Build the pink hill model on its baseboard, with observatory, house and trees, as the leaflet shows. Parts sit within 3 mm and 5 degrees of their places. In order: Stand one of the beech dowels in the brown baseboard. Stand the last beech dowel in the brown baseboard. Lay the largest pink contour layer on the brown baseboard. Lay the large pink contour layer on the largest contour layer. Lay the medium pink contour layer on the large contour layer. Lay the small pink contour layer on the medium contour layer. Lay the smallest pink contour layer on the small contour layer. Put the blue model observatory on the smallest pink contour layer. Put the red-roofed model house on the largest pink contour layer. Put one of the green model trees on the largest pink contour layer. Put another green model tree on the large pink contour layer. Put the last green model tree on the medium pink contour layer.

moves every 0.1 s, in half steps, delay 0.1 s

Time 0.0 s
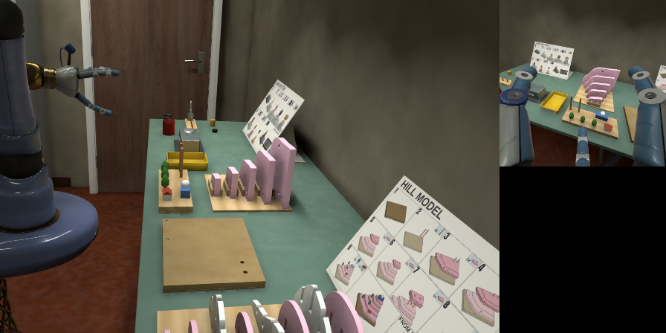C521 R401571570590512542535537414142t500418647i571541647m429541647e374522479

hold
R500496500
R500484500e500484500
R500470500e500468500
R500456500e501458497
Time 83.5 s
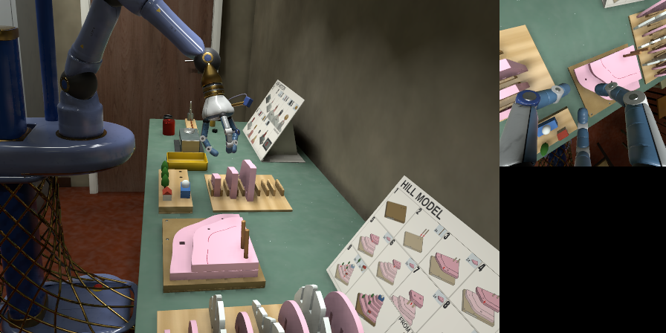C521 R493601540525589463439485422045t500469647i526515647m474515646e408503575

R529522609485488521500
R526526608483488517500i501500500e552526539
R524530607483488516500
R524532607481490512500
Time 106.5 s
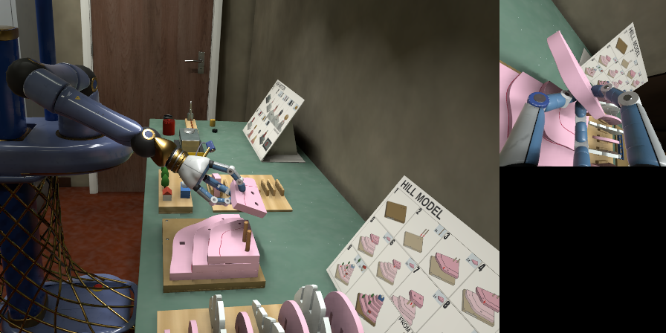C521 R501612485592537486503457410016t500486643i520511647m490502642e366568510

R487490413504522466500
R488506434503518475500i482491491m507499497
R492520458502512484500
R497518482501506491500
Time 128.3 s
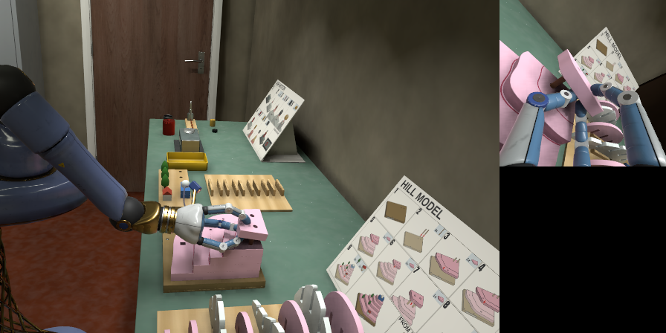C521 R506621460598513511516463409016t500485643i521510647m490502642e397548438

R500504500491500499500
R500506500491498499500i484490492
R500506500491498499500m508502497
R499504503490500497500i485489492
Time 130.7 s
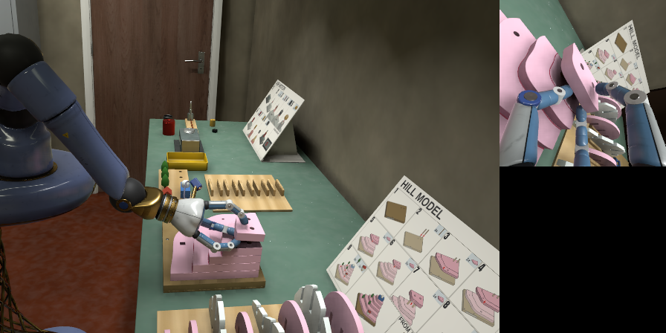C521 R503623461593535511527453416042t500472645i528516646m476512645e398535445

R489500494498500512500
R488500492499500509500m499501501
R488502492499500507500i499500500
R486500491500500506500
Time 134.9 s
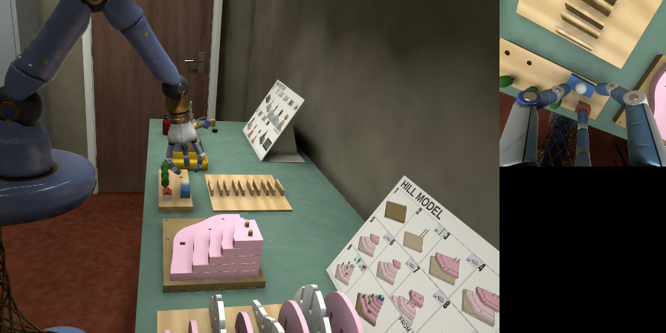C521 R462625558516599507515505401045t500470647i527516647m474515647e408505519

hold
R500506500498500505500t500501500i498499500m502499500
R500516500494500511500t500504499i495497498m504497499e526518496
R500526500491498516500t500501500i498499500m502499500e539528500
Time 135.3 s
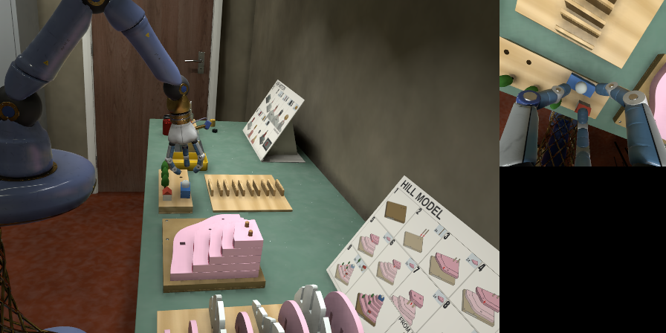C521 R462627558512599505515503401042t500471646i525515646m475514646e410506519

R500532500490498519500t500503499i496497499m504498499
R500536500491498516500t500499501i501500501m499500501
R500538500494500511500
R499536498
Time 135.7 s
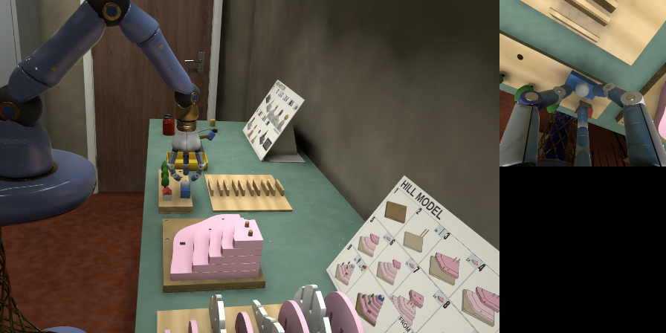C521 R461635558500600500515500401039t500472647i524513647m476514647e419513521

R498528501i501501500m499501500
R500516500
R500506500500500500500
hold
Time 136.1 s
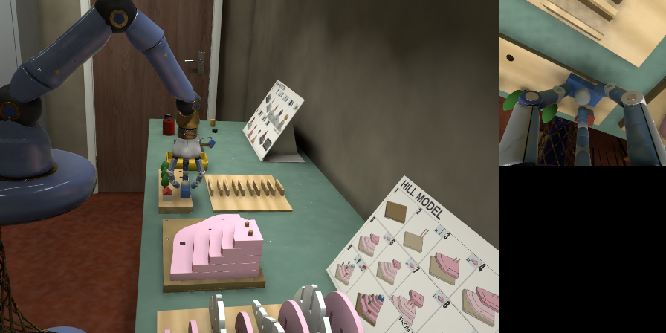C521 R461638558499600499515500401041t500472647i524514647m475514647e421515522

Rt500504500i498499500m503498500
Rt500506500i496497500m505497500
hold
Rt500506500i496497500m505497500
Rt500506500i495498500m505497500
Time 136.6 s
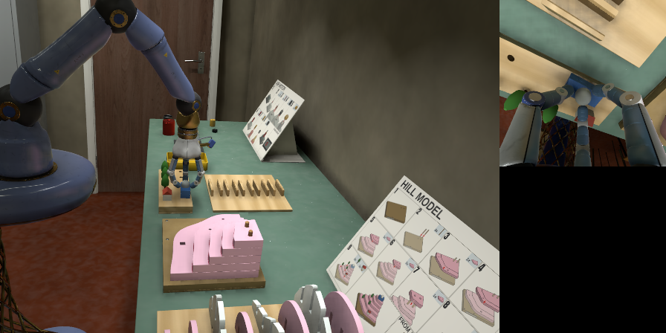C521 R461638558499600500516500401031t500477647i521512647m479512647e421515522

Rt500506500i495498500m505497500
Rt500506500i495498500m505497500
Rt500506500i495497500m505497500
Rt500502499i498498499m503498499
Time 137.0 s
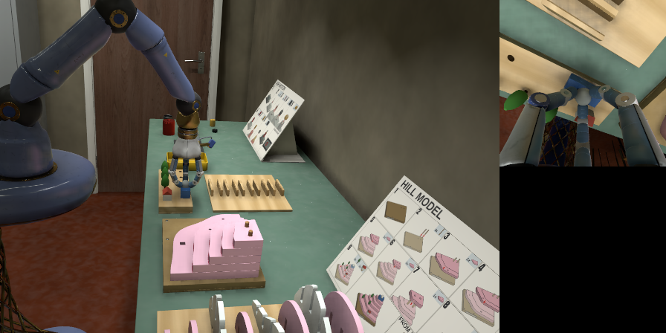C521 R461638558500600500515500401021t500483647i517510647m484509647e421515522

Rt500506496i492495495m508495495
Rt500510494i487492492m513492492
Rt500512494i486492492m514492492
hold
hold
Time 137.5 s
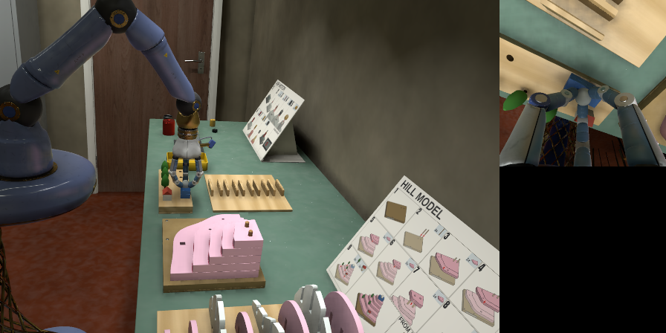C521 R461639558500600499515499401018t500484646i515509646m485508646e421515522

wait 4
R499476498
R502450495
R510432481500500494500
R520426464501498487500
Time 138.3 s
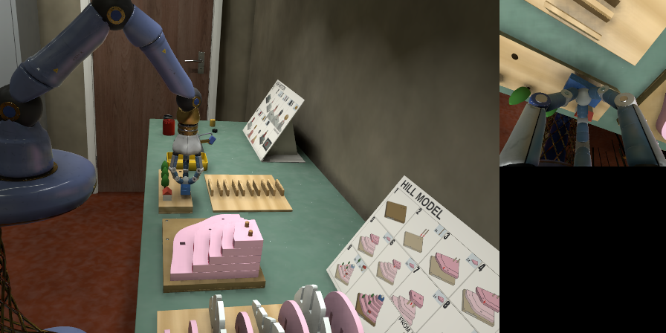C521 R462632557500600499515499401018t500484646i515509646m485508646e416511520

R532430440503498480500
R540440423503498475500e447460454
R544446417503498475500
R547446414503498475500
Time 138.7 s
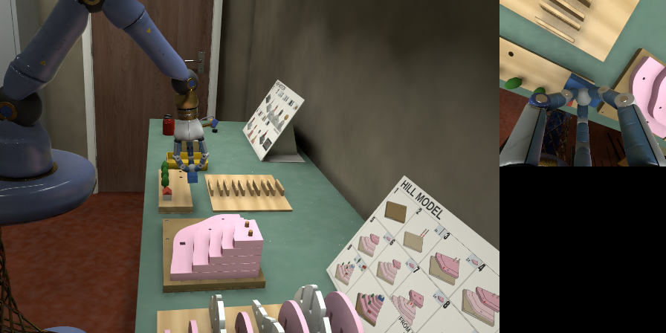C521 R469618544516599501517499401018t500484646i515509646m485508646e404502511

R547452414503498480500
R549458412500498485500
R553464407
R553470407499498496500
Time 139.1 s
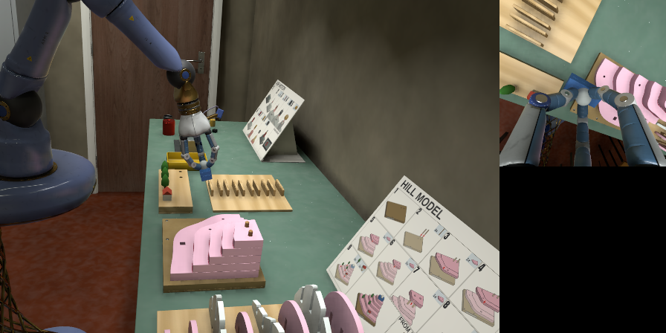C521 R479608526529596503518498402018t500484646i515509646m485508646e399499504

R554476405499498503500
R554482405499498507500e529524449
R554486405498500512500e541534447
R556490402497500514500
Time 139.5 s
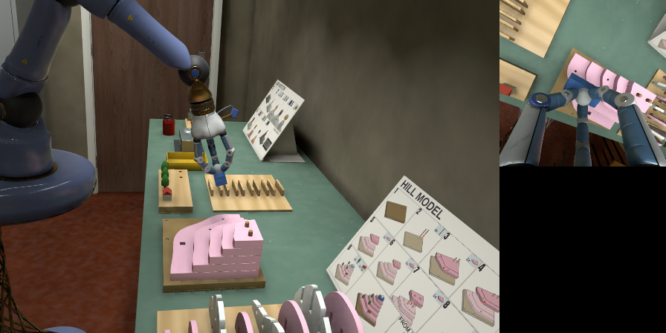C521 R490603506526597503519498402018t500484646i515509646m485508646e405504493

R556492402498500516500
R556494404497500519500
R556496404496500521500
R555498407496498521500
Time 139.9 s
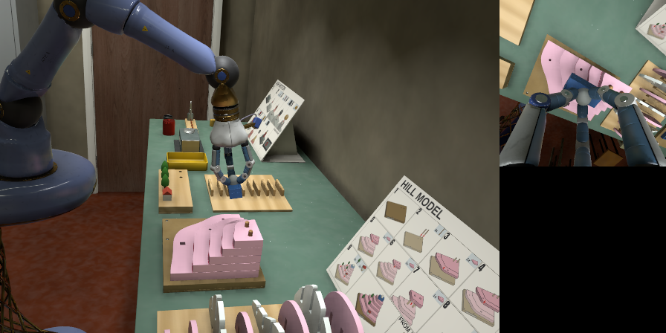C521 R501602485512599502520499402018t500484646i515509646m485508646e418517485

R549508413496498517500
R541520430497500514500
R525534455t500510495i488491493m514494492
R511542485
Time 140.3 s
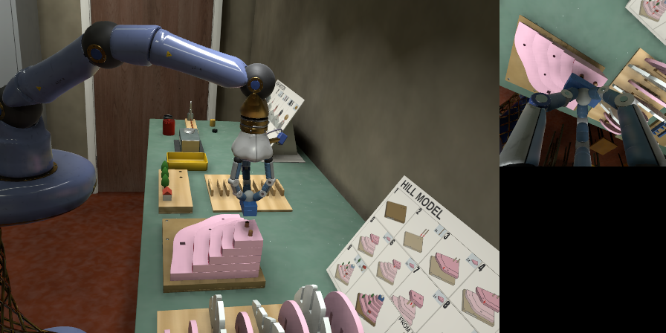C521 R510604468500600501521501402018t500484646i515509646m485508646e431536482

R501528497497500499500
hold
hold
R501498502
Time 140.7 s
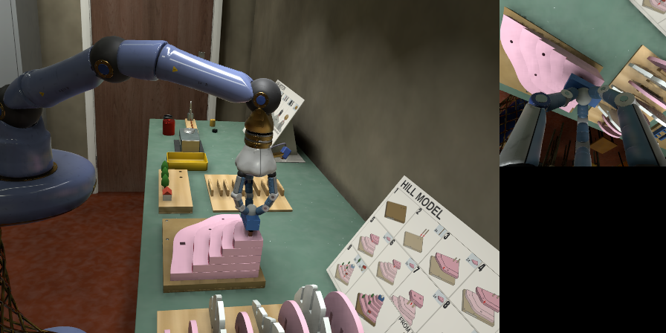C521 R511609467499600500521500402018t500484646i516509646m486508646e431537481

hold
hold
hold
hold
R498504501501500497500
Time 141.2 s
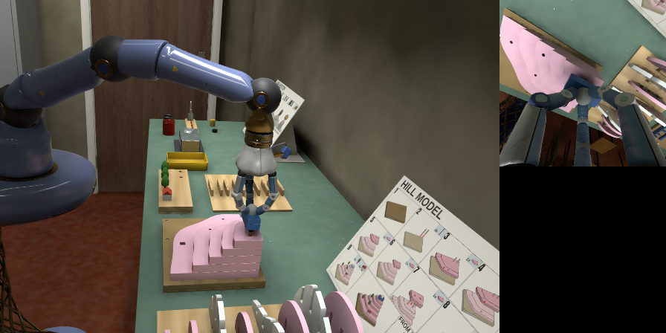C521 R511609467500600500521500402018t500484646i516509646m486508646e431536482

R497508503
R497508503
R499508503i486492493m512494494
R500508500
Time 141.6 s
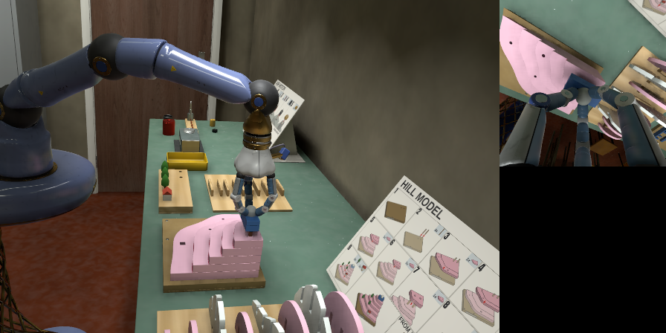C521 R510611468501600500521500402018t500484646i516509646m486508646e431535481

R500506500
R500506500
R500508500
R500508500
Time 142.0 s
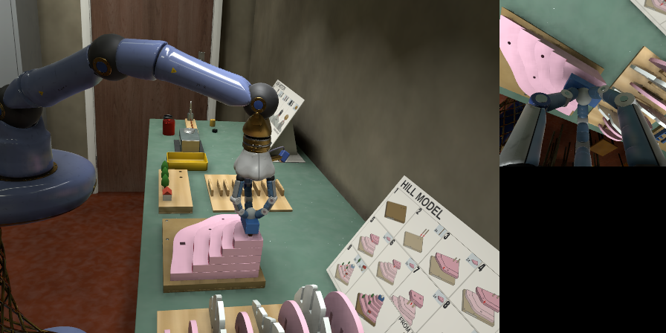C521 R510612468501600500521500402018t500484646i516509646m486508646e431536481

R500508500
R497506499
R496504500
R494504500
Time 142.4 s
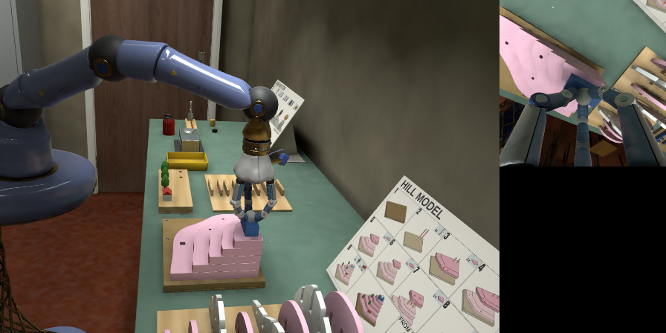C521 R510614467501600500521500402018t500484646i516509646m486508646e431536481

R496504500
R497504499
R500504500e496502491
R500506500e498504490
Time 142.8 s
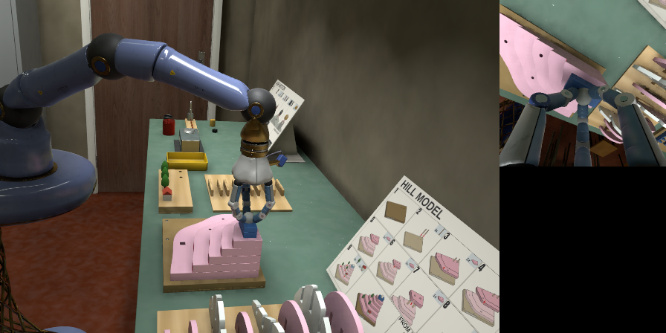C521 R510615467501600500521500402018t500484646i516509646m486508646e430535480

R500508500e500504496
R500500500
R500498500
hold
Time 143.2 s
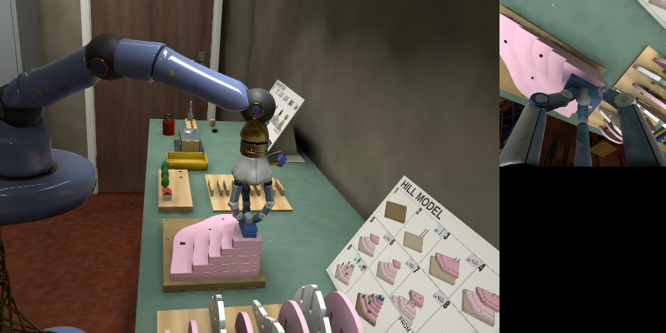C521 R510615467501600500521500402018t500484646i516509646m486508646e430535479

hold
hold
hold
R500498500t500507497i489493494m510495495
Rt500502499i496498498m503498498
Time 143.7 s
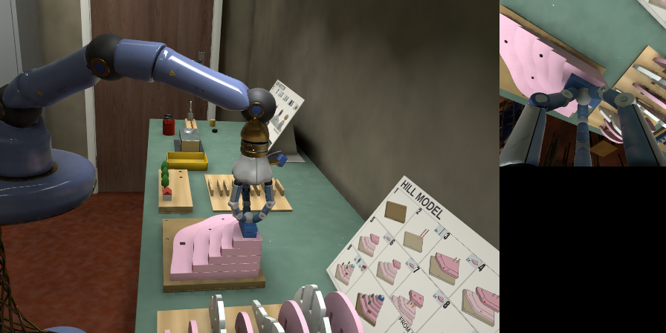C521 R510615467501600500521500402018t500484646i516509646m486508646e430535479

Rt500499500i501500500m499500500
Rt500499500i501501500m499501500
Rt500499500i501501500m499501500
Rt500498500i502501500m498501500
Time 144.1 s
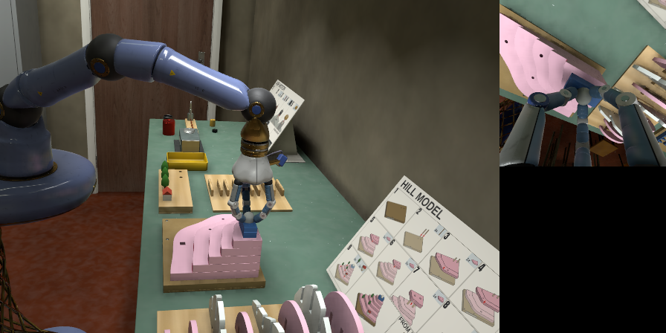C521 R510614467501600500521500402022t500482646i518510647m484509646e430535479

Rt500494500i505503500m495503500
Rt500492500i506503500m494504500
Ri504502500m495503500
hold
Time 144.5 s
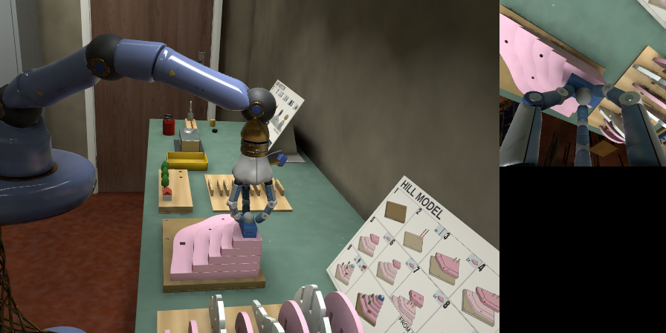C521 R510614467501600500521500402035t500474646i523513647m479512646e430535479

R500496500m498501500
R498476501
R495458504501500497500t500497500i502501500m497502500
R482454525498492490500t500494500i505503500m495503500
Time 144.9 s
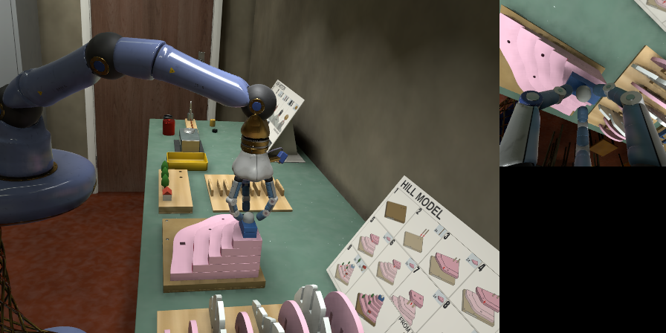C521 R509610468502600501521500402038t500473646i523513647m477514646e429533480

R466462548495484483500t500495500
R450474570495480476500i503502500
R443486579493478473500
R440494582493474473500
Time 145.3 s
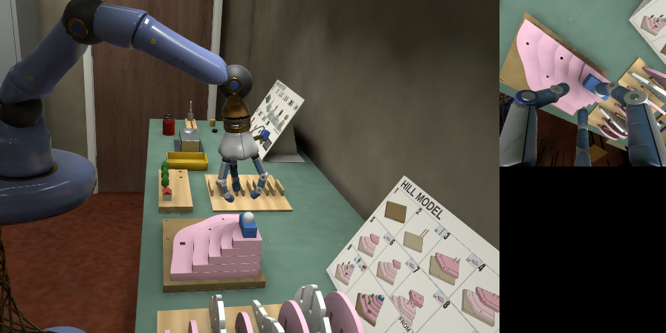C521 R501604481518598497533491406048t500468646i528516647m472516646e414513485

R438496583494474474500
R439498585496474474500
R437500586495472476500e429452539
R434504587494470481500e440462539
